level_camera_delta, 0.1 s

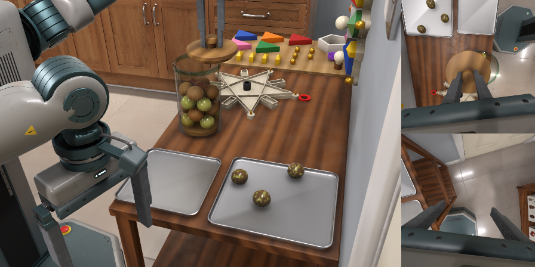R -159 469 402, 0 100 0, -67 0 -74, 128. L 10 372 947, 0 100 0, -99 0 14, 31. Base. Camera 636, -3 56 83, 100 5 0

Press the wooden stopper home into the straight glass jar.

R500500500 L470504511500500500490 B500500500
